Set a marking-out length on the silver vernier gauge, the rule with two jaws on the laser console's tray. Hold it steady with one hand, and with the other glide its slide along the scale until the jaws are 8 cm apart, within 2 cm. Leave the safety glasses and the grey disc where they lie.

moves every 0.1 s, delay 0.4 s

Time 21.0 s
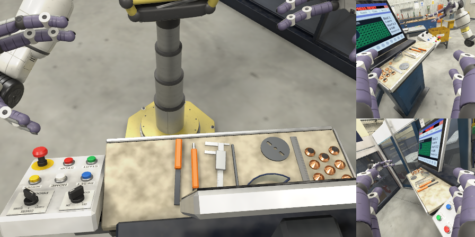C551 R431634393597509478476535409202t529383735i529616735m471616735r471384735e346729469 L600649452427520435437516576201t529617735i529383734m471383734r471617734e701704592

hold
Lt500488505i500507503m500507503r500493503
Lt500441516i500522509m500522509r500478509
Lt500391511i500572516m500572516r500428516
Lt500358484i500587512m500587512r500413512
Lt500380463i500582503m500582503r500418503
Lt500431467i500545498m500545498r500456498
Lt500467478i500515499m500510500r500490499
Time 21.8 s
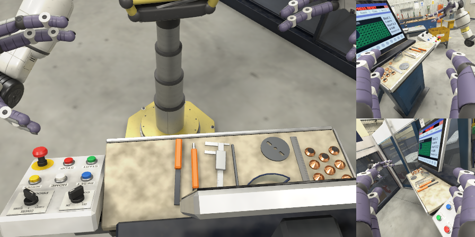C551 R431634393597509478476535409202t529383735i529616735m471616735r471384735e346729469 L600649452427520435437516576160t529582747i529396740m471396740r471604740e701704592

Lt498471479i500517499m500499499r500501499
Lt492489491i500543481m500505487r500495487
Lt482514500i500545456m500513459r500490460
Lt475533503i500532430m500502434r500499434
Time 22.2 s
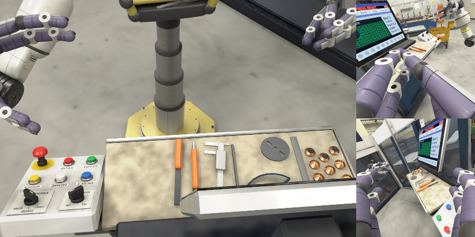C551 R431634393597509478476535409202t529383735i529616735m471616735r471384735e346729469 L600649452427520435437516576000t529470734i529454752m471483749r471517749e701704592

Lt479531503i500524431m500495442r500505443
Lt492516500i500511453m500492461r500507462
Lt495508499i500492491m500494486r500503491
Lt496504500i500497495m500496494r500503494
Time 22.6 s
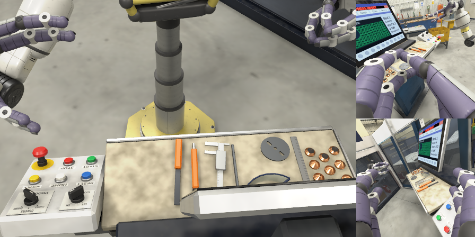C551 R431634393597509478476535409202t529383735i529616735m471616735r471384735e346729469 L600649452427520435437516576000t511481732i529472724m471490713r471511713e701704592

Lt497503500
Rt500512505i500494503m500494503r500506503 Lt499500501
Rt500558516i500470511m500470511r500530511 Lt500500501i500501498
Rt500609511i500435516m500435516r500565516
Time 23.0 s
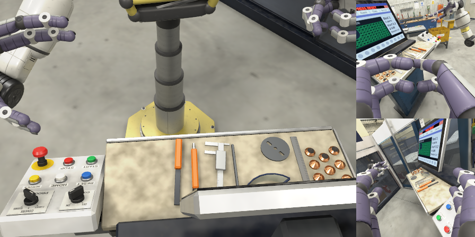C551 R431634393597509478476535409202t529383735i529616735m471616735r471384735e346729469 L600649452427520435437516576000t502501733i529481679m471483675r471516677e701704592

Rt500642484i500421513m500421513r500579513 Lt500499500
Rt500621462i500428504m500428504r500572504
Rt500569467i500456499m500456499r500544499 Lt500498500i500501499
Ri500487499m500486499r500514499
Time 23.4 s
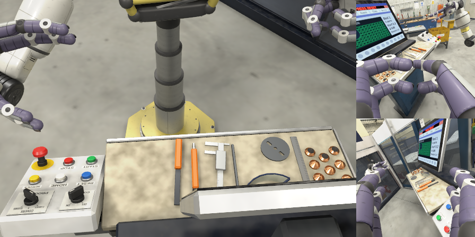C551 R431634393597509478476535409124t529440751i529589745m471589745r471411745e346729469 L600649452427520435437516576000t500502734i529481674m471482673r471518673e701704592

Rt498526481i500479498m500499499r500501499
Rt492509492i500463485m500486486r500514486
Rt480485500i500460459m500488459r500512459
Rt477473502i500469430m500492433r500508433
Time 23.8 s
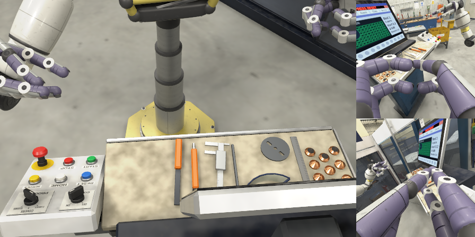C551 R430634393597509478476535409000t529533732i529550753m471521750r471479750e346729469 L600649452427520435437516576000t500500734i529482673m471482673r471518673e701704592

Rt478468503i500471434m500507438r500493438
Rt491479501i500488454m500505465r500495465
Rt494488500i500505485
Ri500505495m500504495r500496495
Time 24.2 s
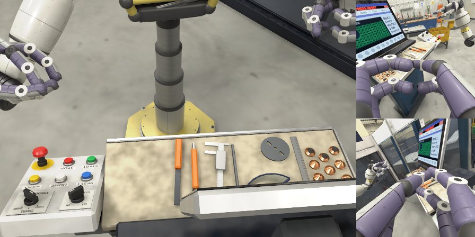C551 R431634393597509478476535409000t517528730i529540737m471510726r471490726e346729469 L600649452427520435437516576000t500500734i529482673m471482673r471518673e701704592

Rt499499501i500503497m500503495r500497495
R504501499502501501500t499497503i500500498 L497501498501499500500
R511502499504503502500t500501501 L493502493503499500500
R517504498506504502500i500499499 L489502490504498499500
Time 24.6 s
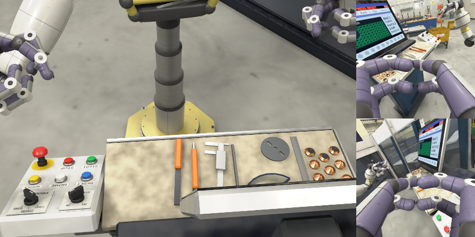C551 R431634393597509478476535409000t500498733i529518677m471515678r471485678e346729469 L600649452427520435437516576000t500500734i529482673m471482673r471518673e701704592

R519505497506504502500t501503499 L487502489505498499500e512462497
R520505498506504502500 L486503489505498499500e512458499
R519505498506504502500t500501500i500499499 L488504489504498499500e507473493
R519505498506504502500 L489503489504498499500e502495482
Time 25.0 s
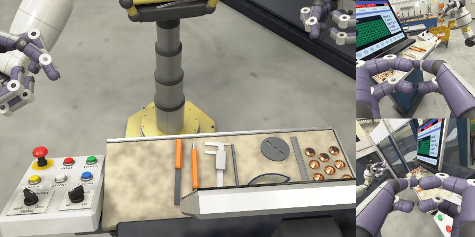C551 R433634392596512476473538411000t500497735i529519674m471518673r471482673e345728469 L599649450427522435436514576000t500500734i529482673m471482673r471518673e702701591

R522507497507505502500 L487504487504497500500e496511469
R524508496508505503500 L484505485505497499500e493519459
R526509497508505503500 L481505484506497499500e489523450
R526509496508506503500 L481505483506497499500e486523448
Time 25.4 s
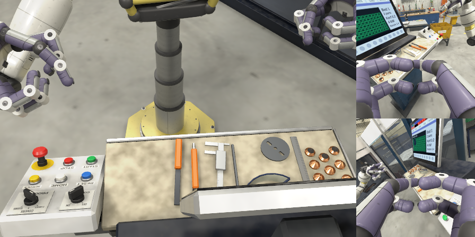C551 R442637391595518473467545417000t500500734i529518674m471518673r471482673e345726468 L593651445429528435434510575000t500500734i529482673m471482673r471518673e706686589

R531512496510507503500 L478507481507497499500e485516447
R537513495512508504500 L476509478508496499500e485506447
R543517494514509505500 L472511474510495498500
R546519493515509506500e521484478 L470513472510495498500
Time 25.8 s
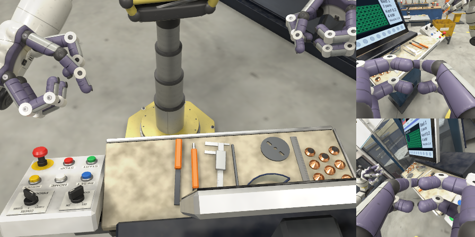C551 R453641389591527468458554427000t500500734i529518673m471518673r471482673e346722464 L586654438433534434431504573000t500500734i529482673m471482673r471518673e702695567

R548521494515510506500e528485476 L467514471511495498500
R548522494515510506500e531485476 L469515471511495498500
R549523494516510506500e535484476 L467515471511495498500
R547524492516510506500e536485478 L469516471511494498500
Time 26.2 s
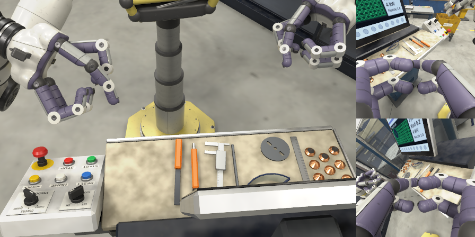C551 R470649386584540464446563444000t500500734i529518673m471518673r471482673e352716456 L574659428437544436427496568000t500500734i529482673m471482673r471518673e695696543

R547524493515510506500e541485479 L469517472511494498500
R548525493515511506500 L469519472511494498500
R548526492516511506500 L469520471510494498500
R548527492516511506500 L469521471510495498500
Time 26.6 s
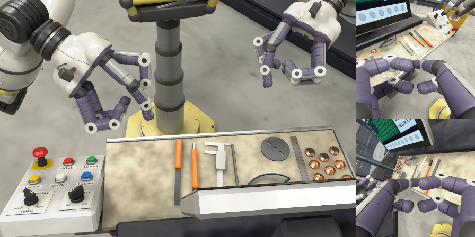C551 R489659383575556465434568468000t500500734i529518673m471518673r471482673e366709446 L561666416443556441423486562000t500500734i529482673m471482673r471518673e683693520

R546528492515510506500e549488487 L470522472510495498500
R545528492515510506500 L472523473511494498500
R542527492515510506500 L474523475511494498500
R536523493515511506500e534478491 L478520479510494498500
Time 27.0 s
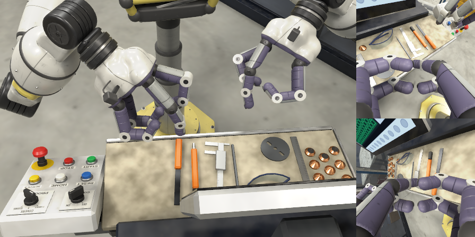C551 R508671380564570469425566494000t500500734i529518673m471518673r471482673e385702438 L549674404449567447418479553000t500500734i529482673m471482673r471518673e669690502

R527517495513510505500e522476492 L483516485509495499500
R516510497509507503500e513483495 L490510491506496499500
R508506499505504501500 L495505496
L499503498500499500500
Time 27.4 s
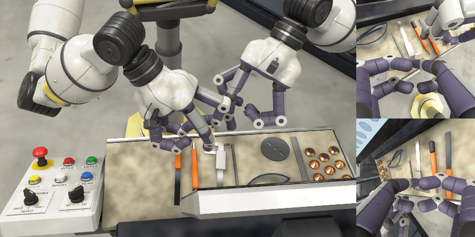C551 R525683377554582479421557520000t500500734i529518673m471518673r471482673e403695434 L538684394454577456414474543000t500500734i529482673m471482673r471518673e655686488

hold
R500499500499500500500 L500500500500500500500
hold
hold
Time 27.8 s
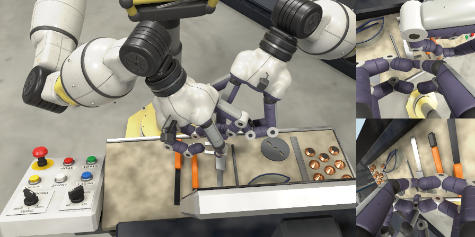C551 R529686377549585484420552530000t500500734i529518673m471518673r471482673e408690433 L535687391457580459412472538000t500500734i529482673m471482673r471518673e651685485

R500502500 L500503500
R500505498 L501507498
R500508498 L501512497
R501509498 L501516497
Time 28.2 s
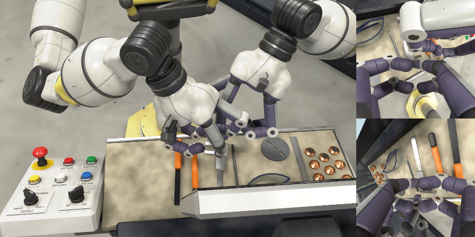C551 R529686377549585483420552530000t500500734i529518673m471518673r471482673e408690433 L535687391457580459412472538000t500500734i529482673m471482673r471518673e651685485

R501507499 L500516498
R500504499 L500512499
L500508500
R500501500 L500505500
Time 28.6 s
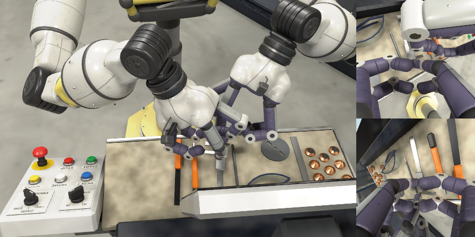C551 R529688376549585483420552530000t500500734i529518673m471518673r471482673e407691433 L536690391457580459412472538000t500500734i529482673m471482673r471518673e651686485

R500501500 L500503500
hold
L500502500
hold
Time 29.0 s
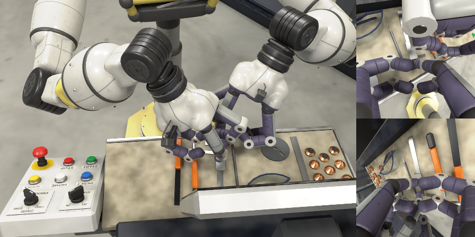C551 R529690376549585483420552530000t500500734i529518673m471518673r471482673e407692433 L536695390457580459412472538000t500500734i529482673m471482673r471518673e652689487

hold
R500502500
R500505500 L500503500
R500508500
R500508499 L500504500t500500501
R500508499
R500508500
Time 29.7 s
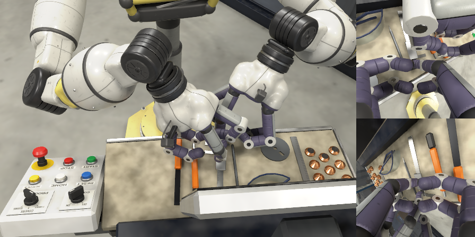C551 R529690376549585483420552530000t500500734i529518673m471518673r471482673e407693434 L536695390457580459412472538000t500500734i529482673m471482673r471518673e652689487

R500508500 L500503499
R500507500
R501507499
R501507498
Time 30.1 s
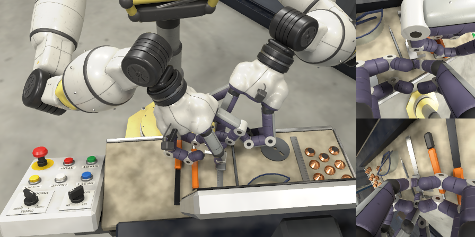C551 R529693376549585483420552530000t500500734i529518673m471518673r471482673e406694434 L536695390457580458412472538000t500500735i529482673m471482673r471518673e652689487

R500507494t501502500 L500504499t499501500
R500508490
R499508486
R499508483 Lt500501499
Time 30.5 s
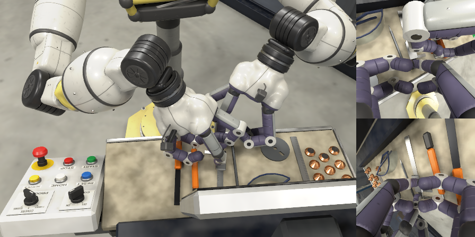C551 R529694376550585482421553530000t500499734i529518673m471518673r471482673e405695434 L536695390457580459412472538000t500500735i529482673m471482673r471518673e652689487

R499508481
R499508480t501503500
R499508481 Lt499500500
R499508481
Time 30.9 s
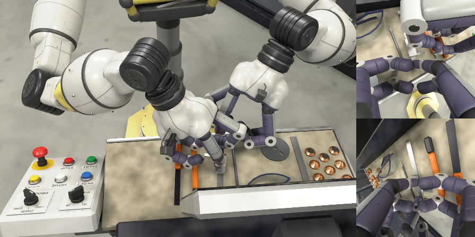C551 R529694373550585483421553530000t500499735i529518673m471518673r471482673e406694434 L536695390457580458412472538000t500500735i529482673m471482673r471518673e652689487

R499508483t502503500
R500508487 L500504500t499499500
R500508492
Lt499499500
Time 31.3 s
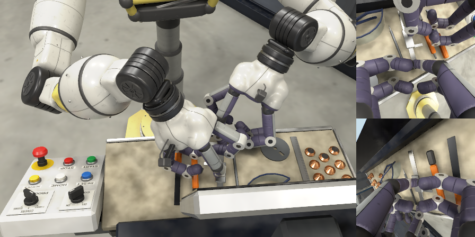C551 R528694365550585484420553530000t499499735i529518673m471518673r471482673e407690433 L536695390457580458412472538000t500501734i529482673m471482673r471518673e652689487

hold
Rt503503500
hold
R501506498 L500502499
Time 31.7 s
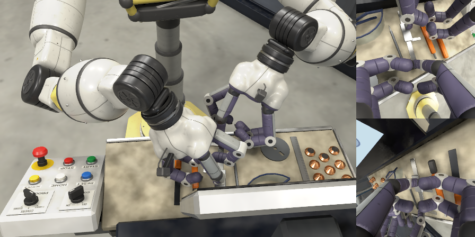C551 R528694360550585483421553530000t499499735i529518673m471518673r471482673e407689433 L536695390457580458412472538000t500500735i529482673m471482673r471518673e652690487

R501503498t502504499 L500498499
R499495499 L501491501
R497483500 L502479503
R490470503t500500499 L504469509t501500500
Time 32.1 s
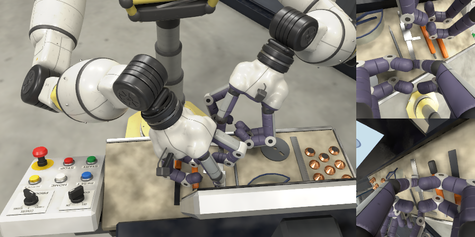C551 R528693360550585483421553530000t500499735i529518673m471518673r471482673e407689433 L536695390457580458412472538000t500500735i529482673m471482673r471518673e652689487

R481461508t498498500 L509462519
R470464511t498497500e483487498 L514464529
R460470513e469488499 L519470537
R455480515e456488501 L522480542
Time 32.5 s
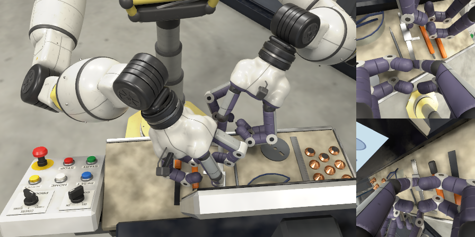C551 R527691360550585483420552530000t502503735i529518673m471518673r471482673e408687432 L536691391457580459412472538000t499499734i529482673m471482673r471518673e652687486

R450486515e446487504 L523487544
R457491514e452486505 L521492539
R469495510e466491505 L515496529
R483499505 L508499516
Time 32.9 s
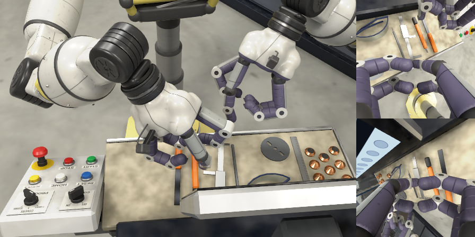C551 R514675365549585481421553530000t500500734i529518673m471518673r471482673e394679431 L543676404457580457412472538000t500499734i529482673m471482673r471518673e660680491

R493501502 L504500505
hold
R500500500
hold
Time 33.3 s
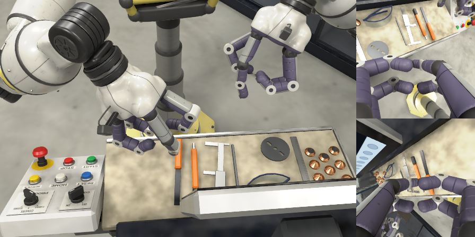C551 R499672370550585481421553530000t500500734i529518673m471518673r471482673e380676433 L550672418457579457412473538000t500499734i529482673m471482673r471518673e668680497

hold
L500500501
R500500500
hold
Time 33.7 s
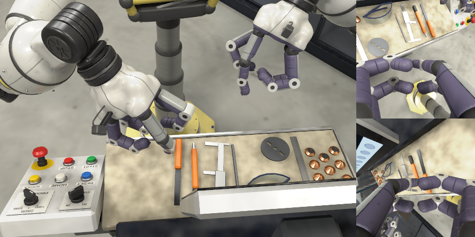C551 R497672370550585483420553530000t500500734i529518673m471518673r471482673e379676433 L551672419457580458412472538000t500499734i529482673m471482673r471518673e668679497

hold
hold
hold
hold
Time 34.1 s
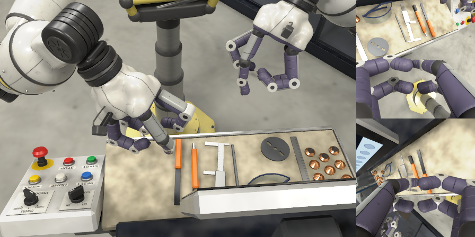C551 R497672370549585483420552530000t500500734i529518673m471518673r471482673e379676433 L551672419457580459412472538000t500499734i529482673m471482673r471518673e668679497

hold
hold
hold
hold
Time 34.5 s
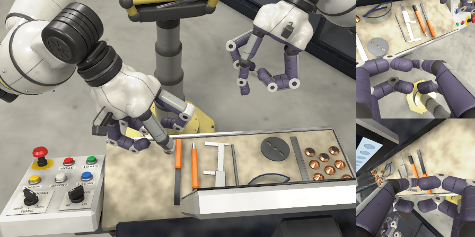C551 R497672370549585483420552530000t500500734i529518673m471518673r471482673e379676433 L551672419457580459412472538000t500499734i529482673m471482673r471518673e668679497

hold
hold
hold
hold
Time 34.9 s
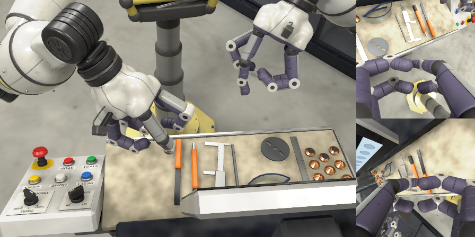C551 R497672370549585483420552530000t500500734i529518673m471518673r471482673e379676433 L551672419457580459412472538000t500499734i529482673m471482673r471518673e668679497

done
